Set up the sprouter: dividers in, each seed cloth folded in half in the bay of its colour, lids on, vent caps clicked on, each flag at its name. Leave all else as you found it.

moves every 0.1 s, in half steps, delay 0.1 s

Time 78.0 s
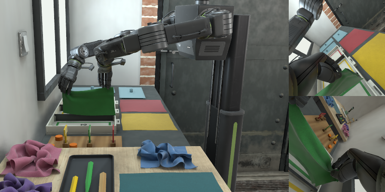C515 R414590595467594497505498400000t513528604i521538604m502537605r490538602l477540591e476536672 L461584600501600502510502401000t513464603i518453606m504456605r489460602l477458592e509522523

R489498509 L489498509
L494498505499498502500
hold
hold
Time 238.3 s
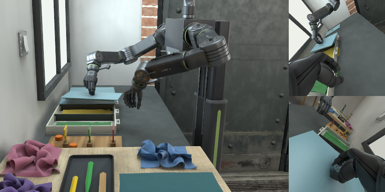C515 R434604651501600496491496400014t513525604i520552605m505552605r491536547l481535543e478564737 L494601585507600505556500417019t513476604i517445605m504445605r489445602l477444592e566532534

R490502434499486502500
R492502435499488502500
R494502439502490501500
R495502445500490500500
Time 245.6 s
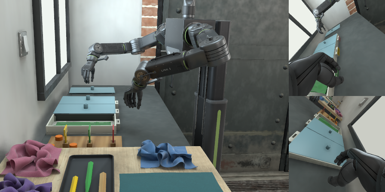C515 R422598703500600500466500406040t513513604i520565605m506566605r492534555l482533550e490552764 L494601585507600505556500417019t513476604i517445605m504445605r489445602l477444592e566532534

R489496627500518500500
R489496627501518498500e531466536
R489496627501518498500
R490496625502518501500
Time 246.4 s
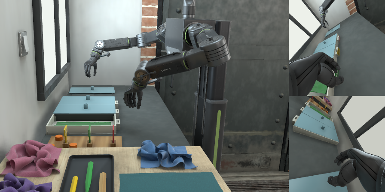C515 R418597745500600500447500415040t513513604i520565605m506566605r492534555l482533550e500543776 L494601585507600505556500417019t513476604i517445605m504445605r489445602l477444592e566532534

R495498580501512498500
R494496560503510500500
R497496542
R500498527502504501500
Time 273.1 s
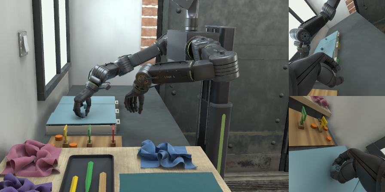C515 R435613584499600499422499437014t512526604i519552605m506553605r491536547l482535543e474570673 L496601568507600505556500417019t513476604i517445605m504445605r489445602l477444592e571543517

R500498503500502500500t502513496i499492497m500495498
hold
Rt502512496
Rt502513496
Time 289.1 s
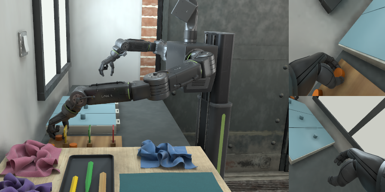C515 R446591718500600499407500464040t513513604i520565605m506566605r491534555l482533550e528553771 L419624543501600500599499485022t513477604i519443605m505443605r492466551l483467546e515568540

Lt500489498i499506499m501505499r500500498
L503496500t500492498i500504499m501504499l500499498
L503492500t500494499i500503499m501503499r499499499l500499499
L503486500t499495499
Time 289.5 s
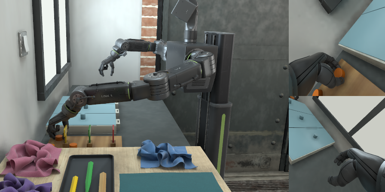C515 R446591718500600499407500464040t513513604i520565605m506566605r491534555l482533550e528553771 L419624543501600500599499485023t513479604i520443605m505443605r492467549l483467544e515568540

L503482500t500494499r499498500l500499500
L502480501t500491497i499504499m500505498
L503480500t501488497r500499499
L503484500t501487497i499505499m499506498r500499499l500499499
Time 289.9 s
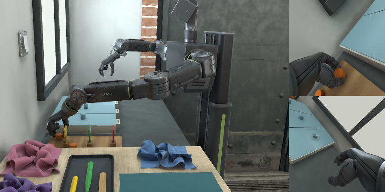C515 R446591718500600499407500464040t513513604i520565605m506566605r491534555l482533550e528553771 L419621543500600500599500485024t512479604i520443605m506442605r491465548l482466544e515567540

Lt501483495i499508498m499508497
Lt502481495i499509498m500509497
Lm500510497
Lt502483495
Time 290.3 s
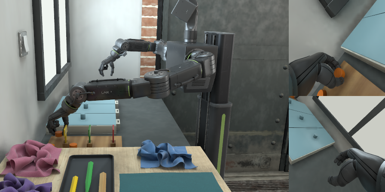C515 R446591718500600499407500464040t513513604i520565605m506566605r491534555l482533550e528553771 L419619543501600500599499485023t513478604i520443605m505443605r491464547l482465543e515566539

Lt501485496m500508498r500500499
L503496502t501489497i498506498m500506498
L504488505t500491498i498505499
L505474511500502500500t500492498i499504499m500505498
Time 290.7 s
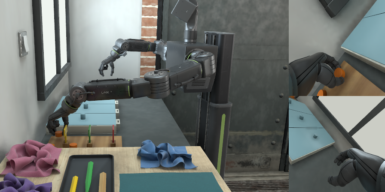C515 R446591718500600499407500464040t513513604i520565605m506566605r491534555l482533550e528553771 L419619543501600500599499485023t513478604i520443605m505442606r491464547l482465543e515566539

L507460517500504500500t500492498e503476492
L509444526500506500500
L509434539500508500500t500491498
L510432556502510501500t501488497i499505498m500506498
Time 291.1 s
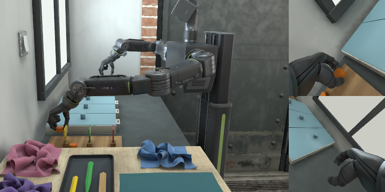C515 R446591718500600499407500464040t513513604i520565605m506566605r491534555l482533550e528553771 L419614546501600499599499483024t513479604i520443605m505443605r491464547l482465543e516563538

L511446579502510501500t501487497i499506499
L511464596500512500500
L508480606500512500500t501485496i499507499m500507498
L508490611500512500500t501486496i499507498e479490519
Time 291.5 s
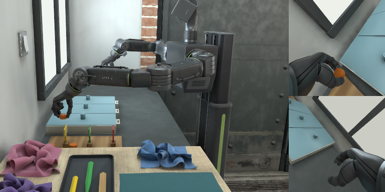C515 R446591718500600499407500464040t513513604i520565605m506566605r491534555l482533550e528553771 L421604557500600500597500478023t513479604i520443605m505443605r491464547l482465543e516558537

L506494612501512498500t501488497i499506498m500506498e474492526
L507496615501512498500t501489497i499505498e472488529
Re496502499 L508496613500512500500t500490498i499505499m500505498
L508496613502512501500
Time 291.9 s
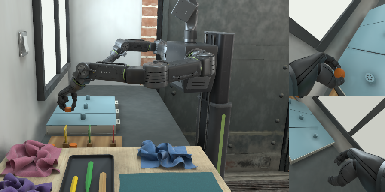C515 R446591718500600499407500464040t513513604i520565605m506566605r491534555l482533550e528553771 L421603576500600499596500471023t513478604i520443605m505443605r491464547l482465543e513557541

L506494612502512501500t501488497i499506499m500506498
L506496612502512501500
L506496612500512500500
L506496612500512500500t501489497m500505498
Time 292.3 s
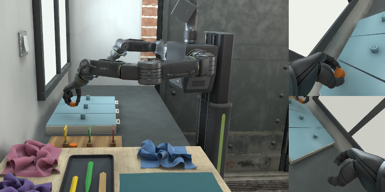C515 R446591718500600499407500464040t513513604i520565605m506566605r491534555l482533550e528553771 L422603596500600499593500464023t513479604i520443605m505443605r491464547l482465543e507556547

L508496613501512498500t500490498i499505499
L508496611502510501500
L508496611502510501500m500505499
L508496611502512501500e466494569
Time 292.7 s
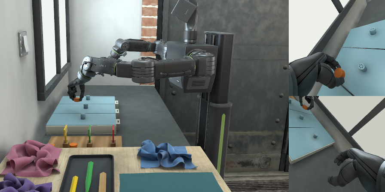C515 R446591718500600499407500464040t513513604i520565605m506566605r491534555l482533550e528553771 L423602615500600499591499458023t513479604i520443606m505443605r491464547l482465543e501556556

L506496612500512500500t501490498
L508496613500512500500t501491498i499504499
L508498613500510500500t501492498m500504499
L509500612502510501500t500493499i499503499r500500501l500500501
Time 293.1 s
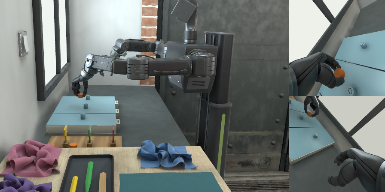C515 R446591718500600499407500464040t513513604i520565605m506566605r491534555l482533550e528553771 L423602634501600499588499452024t513479605i520443606m505443605r491464547l482465543e496555568

L510502610502510501500t500494499m500503499l500501501
L513506607502508501500r500500502
L513508602502508501500t500493498l501501501e489500585
Re497496500 L511512589e493504579
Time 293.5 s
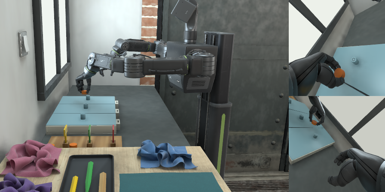C515 R446591718500600499407500464040t513513604i520565605m506566605r491534555l482533550e528553771 L425602653501600500585499447024t513479605i519443605m505443606r491464548l481465544e492556582

L508518569499504502500t500492498i500504499m500504499
L506524543t501489498i500505499m500506498r500500499l500499499
L505526521500502503500t501486496i499507498m500507497
L504520508t501485496
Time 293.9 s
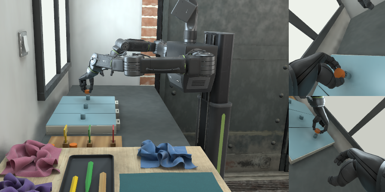C515 R446591718500600499407500464040t513513604i520565605m506566605r491534555l482533550e528553771 L426605666501600499583499445024t513479604i520443605m505443606r492464549l482466544e492557594

Lt501487496r500500499
Lt501487497
L504498498500500500500
Lt501485496i499507498m500507498
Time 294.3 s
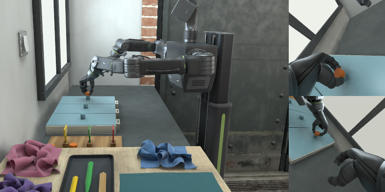C515 R446591718500600499407500464040t513513604i520565605m506566605r491534555l482533550e528553771 L426608667500600500583500444023t513479604i520444605m505443605r492464548l482465543e492559595

L502498497
hold
L502498497
L503498495t501487497
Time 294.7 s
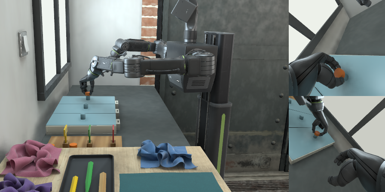C515 R446591718500600499407500464040t513513604i520565605m506566605r491534555l482533550e528553771 L426608667500600500583500444023t513479604i520444605m505443605r492464547l482465543e492559594

L503500495
L502502497
L504504498t501487497i499506499m500506498
L503506500i499505499
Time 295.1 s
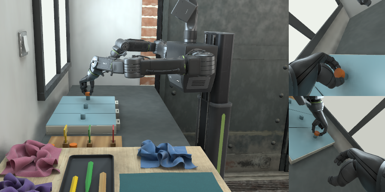C515 R446591718500600499407500464040t513513604i520565605m506566605r491534555l482533550e528553771 L426609667500600500583500444023t513479604i520444605m505443605r492464547l482465543e492559594

L504506498t501488497
L503506500m500505498
L504506498t500489498
L503508500
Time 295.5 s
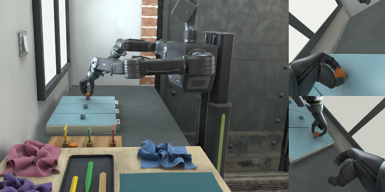C515 R446591718500600499407500464040t513513604i520565605m506566605r491534555l482533550e528553771 L426610667500600500583500444023t513479604i520443605m505443605r492464547l482465543e492560594

L502508497
L501508498t501490498i499505499m500505499
L502506497t501491498i499504499m500504499
L503506500t500492498
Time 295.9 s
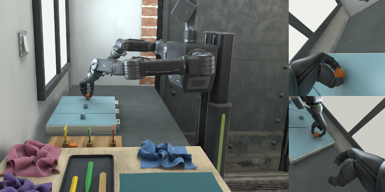C515 R446591718500600499407500464040t513513604i520565605m506566605r491534555l482533550e528553771 L426611667500600500583500444024t513479605i519443605m505443605r492464547l482465543e492561594

Lt500493498i500503499m500504499
Lm501503499r500500501l500500501
Lt500491498i500504499m501504499
Lt501487497i499506499m500506498
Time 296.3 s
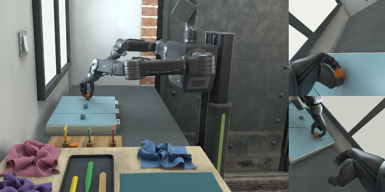C515 R446591718500600499407500464040t513513604i520565605m506566605r491534555l482533550e528553771 L426612667500600500583500444024t512479604i520443605m505443605r492464548l482465544e492561594

Lt501484495i499507498m500508497r500500499l500500499
hold
Lt502485496m500507498
L504504498t502484496i499507498
L504506498t502482495i499508498m499508497
L504508498
L503510500t502483495
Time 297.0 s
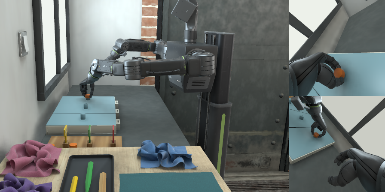C515 R446591718500600499407500464040t513513604i520565605m506566605r491534555l482533550e528553771 L426612667500600500583500444023t512478604i520444605m505443605r492464547l481465543e492561594

L503512500i498508498
L503514500
L502514497
L502514497t502482495m500508498
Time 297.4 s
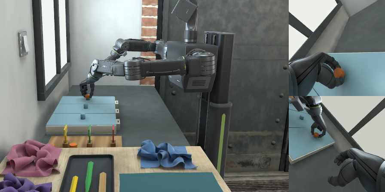C515 R446591718500600499407500464040t513513604i520565605m506566605r491534555l482533550e528553771 L426613667499600500583500444022t512478604i520444605m505443604r492464547l481465543e492562595

L502514497t503481494i499509498
Lm500509498
hold
hold
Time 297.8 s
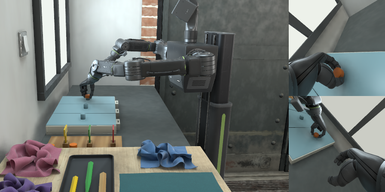C515 R446591718500600499407500464040t513513604i520565605m506566605r491534555l482533550e528553771 L426613667499600500583500444022t513478604i520444605m505443605r492464547l481465543e492562594

L503506500
L503504500t502483495m500508498
L503500500
L503498500t502484496i498508498
Lt502485496m501507498
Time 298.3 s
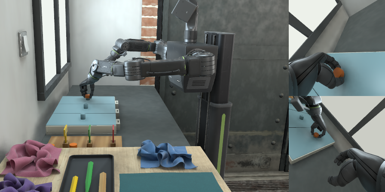C515 R446591718500600499407500464040t513513604i520565605m506566605r491534555l482533550e528553771 L426613667500600500583500444022t513478604i520444605m505443605r492464547l481465543e492562595

L504496498t501486496i499507498m501506498
L504496498t501486497i499506499
L504494498t501487497m500505499
hold
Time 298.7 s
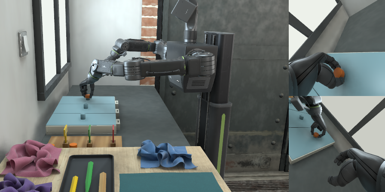C515 R446591718500600499407500464040t513513604i520565605m506566605r491534555l482533550e528553771 L426613667500600500583500444023t513479604i520443605m506443605r492464547l481465543e492562594

Lt501488497
Lt501490497i499506498m500505498
Lt500492498i499505499m500504499
Li499504499
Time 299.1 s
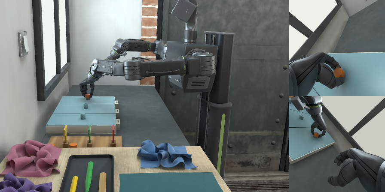C515 R446591718500600499407500464040t513513604i520565605m506566605r491534555l482533550e528553771 L426612667500600500583500444023t513479604i519443605m506443605r492464547l481465543e492561594

Lt501490498i499505499m500505499
Lt501487497i499507498m500506498
L503496500t501488497
L503494500i499506498
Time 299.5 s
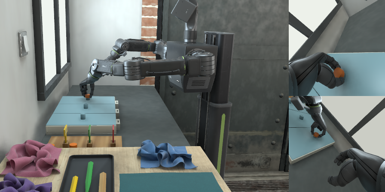C515 R446591718500600499407500464040t513513604i520565605m506566605r491534555l482533550e528553771 L426612667500600500583500444023t513478604i519443605m505443606r492464547l481465543e492561594

L503492500t501489497
hold
Lt501487497
Lt501486496i499507498m500507497
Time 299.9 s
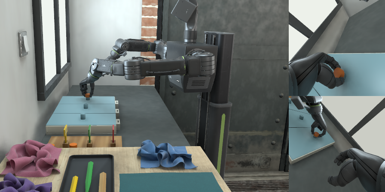C515 R446591718500600499407500464040t513513604i520565605m506566605r491534555l482533550e528553771 L426611667500600500583500444023t513479604i519443605m505443605r492464547l481465543e492561594

Lt501485496i499508498
hold
Lt501484496m500507498
Lt501483495
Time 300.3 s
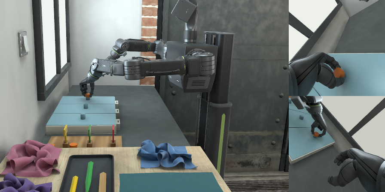C515 R446591718500600499407500464040t513513604i520565605m506566605r491534555l482533550e528553771 L426611667500600500583500444023t513478604i520444605m505443605r492464547l481465543e492561594

L502494497
L504490498t501484496
L504486498500500503500t501485496
L503486500503500507500t501486496i499507498
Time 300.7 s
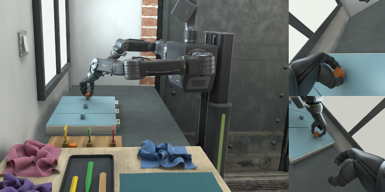C515 R446591718500600499407500464040t513513604i520565605m506566605r491534555l482533550e528553771 L426611667500600500583500444023t513478604i520443605m505443605r492464547l481465543e492561594

L503490500t501487497m500507498
L503496500501500506500t501488497m500506498
L502502497i499506499
L504506498t501488497
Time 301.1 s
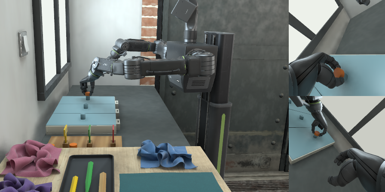C515 R446591718500600499407500464040t513513604i520565605m506566605r491534555l482533550e528553771 L426609667497600500583503444023t512478604i520444605m505443605r492464547l481465543e492560593

L504508498
L503510500t501489497
L503510500t501490498i499505499m500505499
L503510500t501491498
